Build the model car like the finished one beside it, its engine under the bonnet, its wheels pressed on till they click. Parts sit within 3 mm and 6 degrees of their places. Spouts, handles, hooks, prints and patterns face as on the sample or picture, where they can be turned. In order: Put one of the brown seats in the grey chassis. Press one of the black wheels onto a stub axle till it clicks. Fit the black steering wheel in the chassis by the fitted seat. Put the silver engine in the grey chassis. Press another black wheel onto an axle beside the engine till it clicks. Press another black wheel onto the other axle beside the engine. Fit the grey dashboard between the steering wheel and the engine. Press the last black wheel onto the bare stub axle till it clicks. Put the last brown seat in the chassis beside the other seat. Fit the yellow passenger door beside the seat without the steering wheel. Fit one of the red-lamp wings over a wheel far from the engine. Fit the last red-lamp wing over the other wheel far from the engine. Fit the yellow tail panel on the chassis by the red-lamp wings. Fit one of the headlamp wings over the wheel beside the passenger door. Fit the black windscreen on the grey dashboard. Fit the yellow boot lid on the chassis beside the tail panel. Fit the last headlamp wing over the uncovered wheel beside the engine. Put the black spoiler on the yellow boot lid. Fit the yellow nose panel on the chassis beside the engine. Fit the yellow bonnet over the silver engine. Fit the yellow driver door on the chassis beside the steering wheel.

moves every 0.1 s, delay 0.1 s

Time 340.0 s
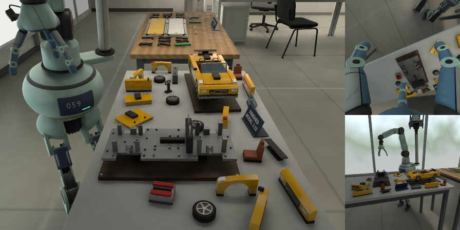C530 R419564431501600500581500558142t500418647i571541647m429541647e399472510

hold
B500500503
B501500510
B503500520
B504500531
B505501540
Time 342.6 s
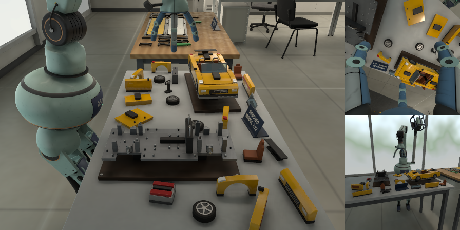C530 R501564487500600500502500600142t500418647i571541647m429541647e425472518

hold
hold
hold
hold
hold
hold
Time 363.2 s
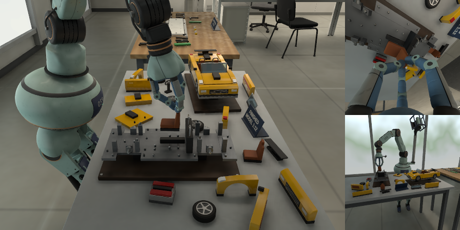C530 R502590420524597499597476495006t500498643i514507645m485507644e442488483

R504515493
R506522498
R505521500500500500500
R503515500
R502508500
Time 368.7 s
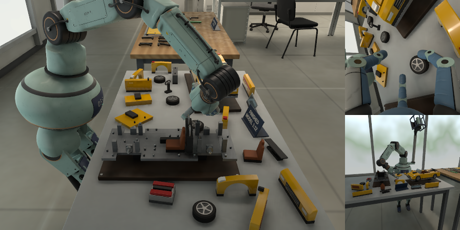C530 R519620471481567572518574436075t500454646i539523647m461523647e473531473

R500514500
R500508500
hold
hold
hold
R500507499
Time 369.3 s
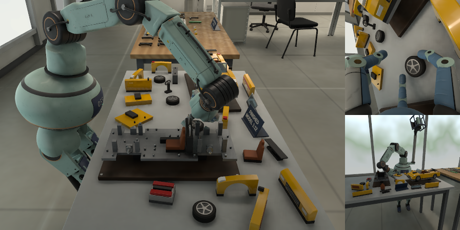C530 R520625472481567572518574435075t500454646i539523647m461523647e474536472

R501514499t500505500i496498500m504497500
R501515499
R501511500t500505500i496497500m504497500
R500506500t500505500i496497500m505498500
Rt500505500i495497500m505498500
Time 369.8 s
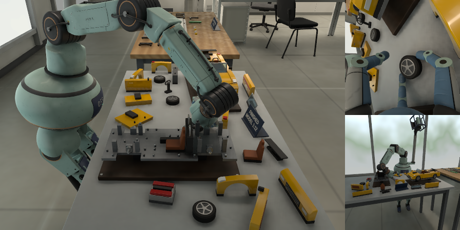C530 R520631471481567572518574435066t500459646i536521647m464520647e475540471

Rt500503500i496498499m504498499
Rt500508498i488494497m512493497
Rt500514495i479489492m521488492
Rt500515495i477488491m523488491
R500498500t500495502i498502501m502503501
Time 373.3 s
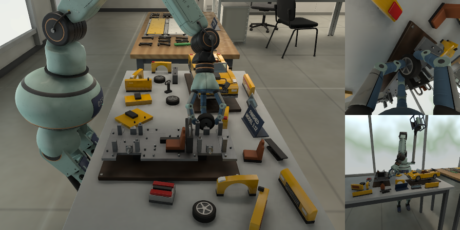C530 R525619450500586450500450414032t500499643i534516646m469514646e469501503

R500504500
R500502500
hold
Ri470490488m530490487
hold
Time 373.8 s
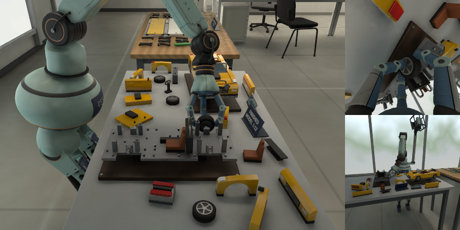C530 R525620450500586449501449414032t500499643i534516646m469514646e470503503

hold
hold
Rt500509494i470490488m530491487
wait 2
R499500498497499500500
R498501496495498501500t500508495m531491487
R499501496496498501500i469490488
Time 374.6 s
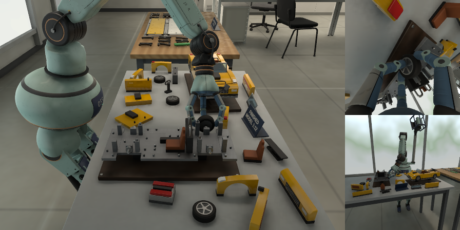C530 R525620449501584446502446416032t500499643i534517646m469514646e470503503

R500500496m531491486
R500500496
R499500494
R500500493t500507495
R500500492m532492486
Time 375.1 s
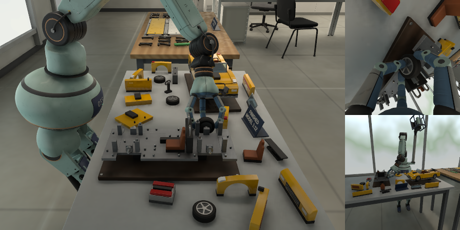C530 R525620447501583444503444417032t500499643i534517646m469514646e470503503

R500500491
R500500490t500507496i469491488m530493487
R500500488m531493487
R500500485m532493487
R500501483t500515490i473490490m527490489
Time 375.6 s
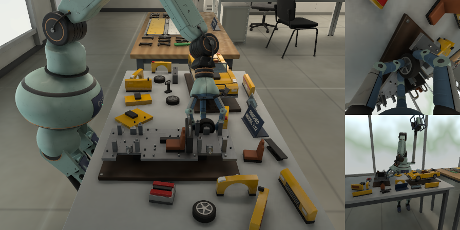C530 R525620444501583445503445417033t500496644i534514645m469512646e470504501

R500501481
R500502482
hold
R500503483
hold
R500503485
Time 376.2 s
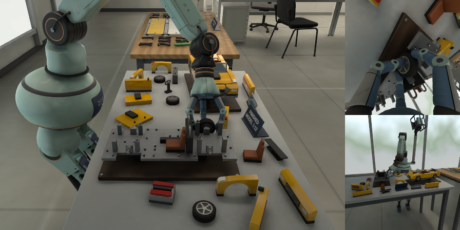C530 R525619443501584445503445416034t500493644i534510645m469508645e470504500

R500502494499500500500
R500501503500500500500t500515493i479495494m521495493
R500500504t500504498i493498498m507498498
R500499502t500496501i501498500m499498500
R500499501t500493501i503499499m497499499
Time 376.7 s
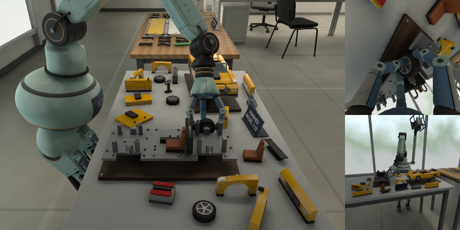C530 R525619444501584446503446416034t500495644i534513646m468511646e469503501

R500497502t500492501i504500499m495500499
R500491502t500469502i513510500m486510500
R500484502t500471502i512513501m486514501
R499479502t500477501i506511501m494511501
R499476502t500491500i497504500m503504500
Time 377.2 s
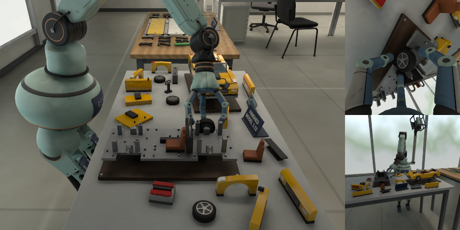C530 R525614445501584445503445416073t500465647i546522646m456520646e468501502

R499481505500498501500t500497500i492499500m507500500
R497488510501495503500t500506500i495499500m507499500
R494493520502490507500t500512500i489494500m511495500
R492495530503483511500i490494500m511495500
R489496538504474516500t500505500i490494500m510494500
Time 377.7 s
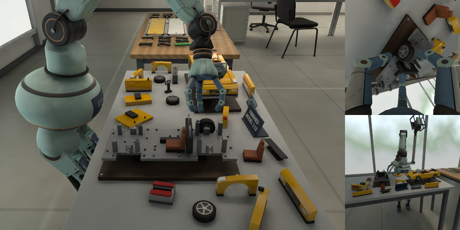C530 R523607452501585447517448416060t500469647i537521647m466520647e463495506

R487497542506466520500t500502500i490494500m509495500
R487499542506462521500i496498500m504497500
R488500539507461521500i496498500m503498500
R489500537507460520500t500502499i498499499m502499499
R489500536507458520500t500507498i492495497m508495497
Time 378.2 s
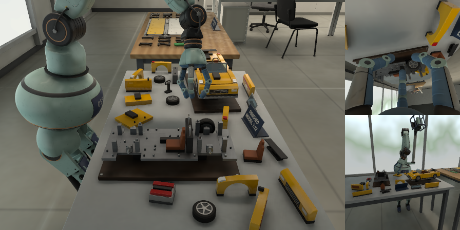C530 R516606474502590457580473446042t500472646i527516647m475514647e456488514

R489500535507457519500t500502499i498499499m502499499
R490501533507458517500t500505499i493496498m507496498
R491500532507457516500t500496502i501501502m497502502
R491500532507456515500
R490500532507456514500
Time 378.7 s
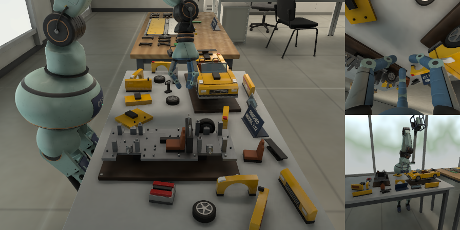C530 R511606493502595469598505521033t500476646i522513645m480512645e451483519

R490500532507456513500t500498500
R490500533507455512500
R490501533507454511500
R489501534507454509500
R490500535507455508500
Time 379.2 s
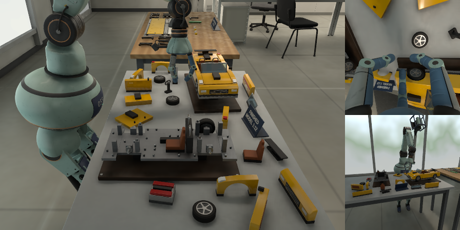C530 R505606511501598482546516588038t500472647i523514647m477513647e446481523

R489502537507455507500
R488504539507455505500
R488506539507457504500
R489508537506461503500
R491512532505470502500
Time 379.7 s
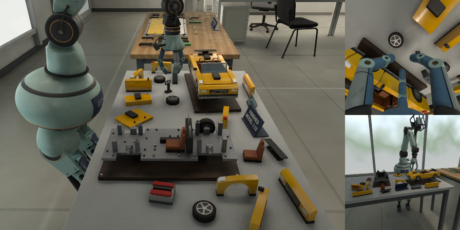C530 R499608530501600493472507596038t500472647i523514647m477513647e443479527

R492515526504477501500
R495515517503484500500
R497515510502490500500
R499513505
R499512502501499500500
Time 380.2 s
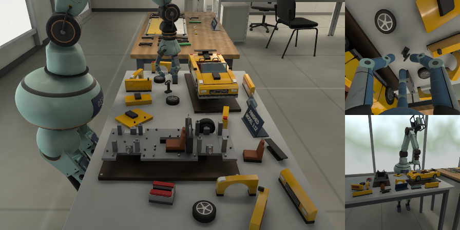C530 R496616543501600499437501577038t500472647i523514647m477513647e447481531

R500507500
hold
hold
hold
R500509500
R500518499
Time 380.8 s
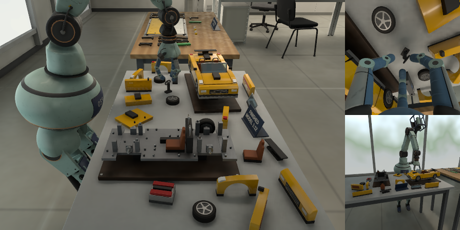C530 R496618543501600500436500577038t500472647i523514647m477513647e449483531

R500523499
R500524499t500505500i495497500m504497500
R500520500
R500512500t500505500m505497500
R500506500t500505500i495497500m505498500
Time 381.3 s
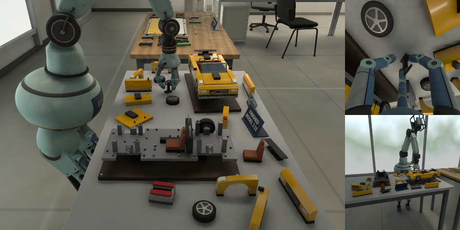C530 R496629543501600500436500577032t500476647i521512647m479512647e458489533

Rt500505500i495497500m505498500
Rt500505500i495497500m505497500
Rt500505500i495497500m505497500
Rt500505500i495497500m505497500
Rt500505500i495497500m505497500
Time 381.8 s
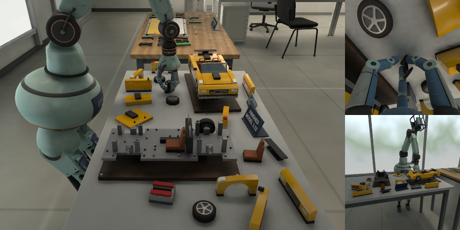C530 R496631543501600500436500577017t500483647i514508647m486508647e459490533

Rt500505500i495497500m505497500
Rt500505500i499500499m501500499
Rt500505500
Rt500505500
Rt500505500
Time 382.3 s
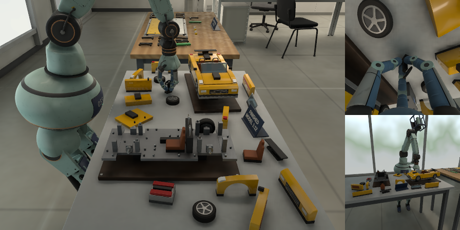C530 R496631543501600500436500577008t500491647i512506647m488506647e459490533

Rt500501499i496498498m504498498
Rt500504496i490495495m510495495
R500499500t500509494i484491491m516491491
R500495500t500512493i481490488m519490488
R500490498
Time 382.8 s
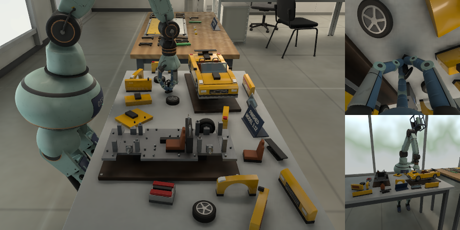C530 R496631543501600500436500577003t500495645i510504646m489505646e459490533

R499489492500502500500t500510494
R498489483500505500500
R497489469500510500500
R496488457500516500500
R495488447500522499500
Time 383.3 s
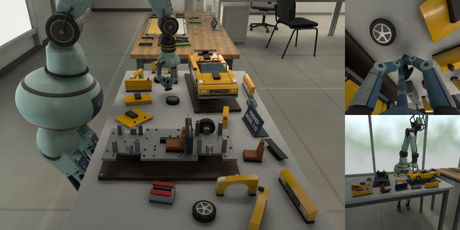C530 R495625535501600500443500582001t500496644i510504646m490504646e454486528

R495488441500527499500
R495489438500532499500
R495489436500536499500i481493488
R495489437500538499500
R494489436501541499500
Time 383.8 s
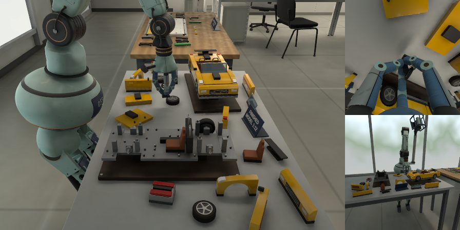C530 R493619504503600501492499600001t500496644i510504646m490504646e447482515

R494490436501542499500
R495490436501541499500m519493489
R495490437501541499500
R495490437501541499500
R495490438501538499500
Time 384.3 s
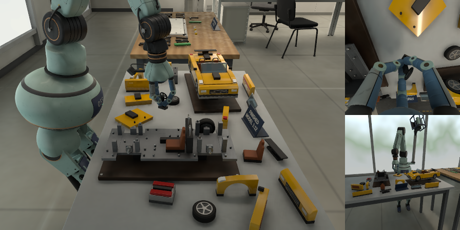C530 R490613469506600501564495577001t500496644i510504645m490504646e444482502

R495490437501536499500
R495490439502533499500
R495491442502529499500
R495493447501523499500
R496495455500517499500
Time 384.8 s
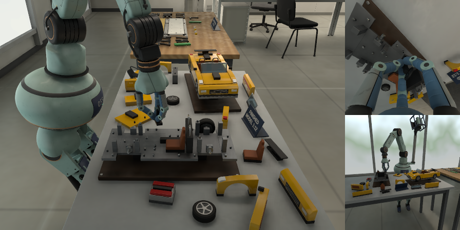C530 R487607435509600501597492522001t500496644i510504645m490504646e443487487

R497498465500512499500
R498501474500508500500
R499506483500504500500
R500511492500502500500
R500513498
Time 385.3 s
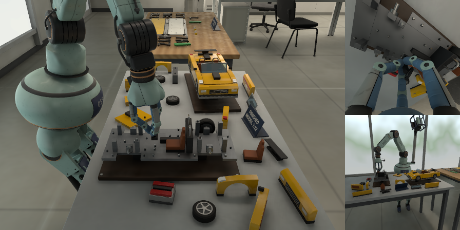C530 R486607418509600500600491501001t500496644i510504645m490504646e443493477

R500511500499500500500t500508495i480493488m520493488
R500507500
hold
hold
hold
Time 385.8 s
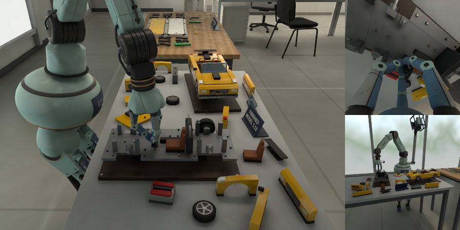C530 R486612417509600500600491500001t500496644i510504645m490505646e444495475

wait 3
R500502500500501498500
R500504501500502496500
R499504501
R500503500
R501505500501500500500
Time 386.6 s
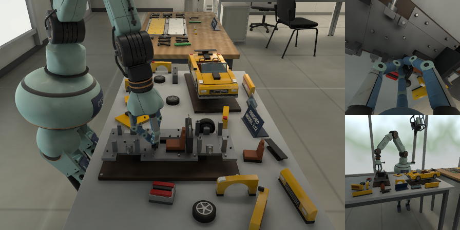C530 R485613417513599499599487498001t500496644i510504645m490505646e444495475

R501506500
R500507500
R500509500i480494488
hold
hold
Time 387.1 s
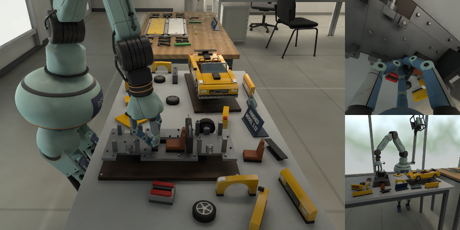C530 R485615417513599500599487498001t500496644i510504645m490504645e444496474

R500503500t500506497i485495492m515495492
R498500500500500500500t500502499i494499498m505498498
Rt500499500i501500500m499500500
Rt500497500i502501500m497501500
Rt500495500i504502500m496502500
Rt500479501i514509500m486509500
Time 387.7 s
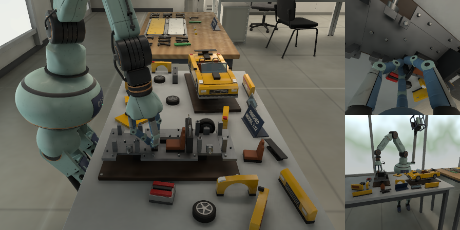C530 R485615417513599500599487498005t500495644i512505646m488505646e444496474

Rt500481502i515510500
Rt500483502i509507501m492506501
Rt500490502
R500499500t500493501
R500493500i499500500
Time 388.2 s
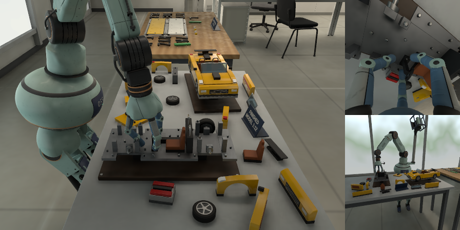C530 R485616417513599500599487498039t500474646i525514647m476513646e444496474

R500486500
R500478500t500501500
R500475499t500503500
R501478493
R504485484501501501500t500495500i506503500m494504500
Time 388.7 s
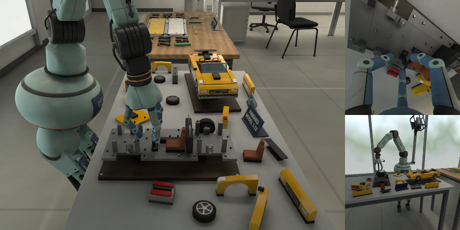C530 R485607417513599500599487498040t500470647i524514647m476513647e442492477

R508491468501503503500t500488500i511506500m488507500
R510497456500505504500
R511505453500506505500
R511513455500506505500
R509527465500506504500
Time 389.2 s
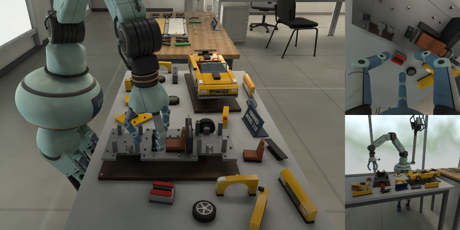C530 R489603399507600500599493492063t500460647i534519647m466520647e445502467

R507537475499505504500
R504539486499503503500
R502534494499502501500
R501523498
R501515499
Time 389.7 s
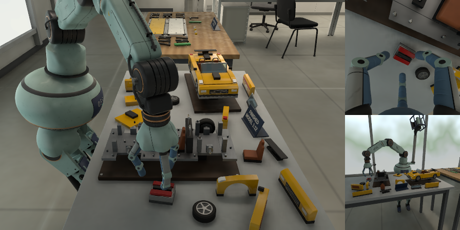C530 R492620388501600500599499484065t500460647i535520647m464520647e450522455

R500507500500500500500
hold
hold
R500504500
R499510500
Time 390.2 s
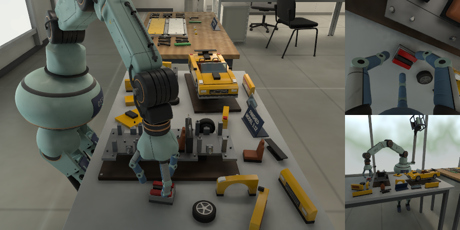C530 R492624387501600500599499484065t500460647i535520647m464520647e451524455

R499513500
R499512501t500505500i495497500m505497500
R500510501
R500508500t500506500
Rt500506500i495497500m501500500
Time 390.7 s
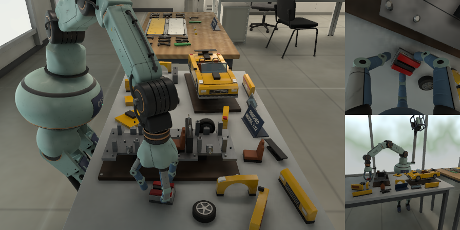C530 R492630388501600500599499484057t500464647i531518647m468518647e452527454

Rt500506500i499500500
Rt500506500
Rt500506500
Rt500506500
Rt500506500
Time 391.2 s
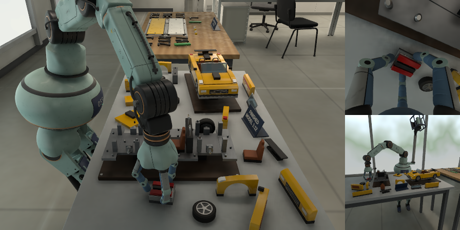C530 R492631388501600500599499484051t500472647i530517647m468519647e452527453

Rt500505497i491494497m509495497
Rt500510495i482489493m518489494
Rt500514493i475486489m525486490
Ri477489490m523488491
hold
R500499500m523490491
R500492500i477491491
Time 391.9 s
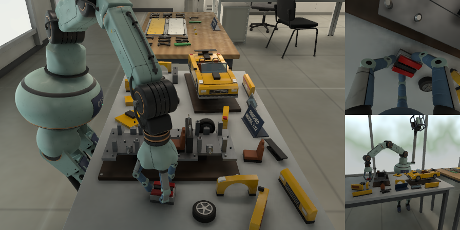C530 R492631388501600500599499484043t500476645i528515646m470516646e452527453

R500484500
R500476501
R499473502500501501500
R499475502500506501500
R499479502500512500500
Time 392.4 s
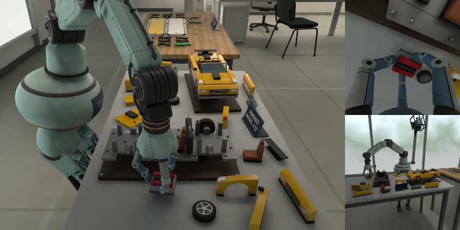C530 R492623388501600500599499484043t500477645i528515646m470516646e451522455

R498478504500522500500
R496474506500532500500
R495472509500540500500
R494474512500544500500i476491491m524491491
R493478513500546500500
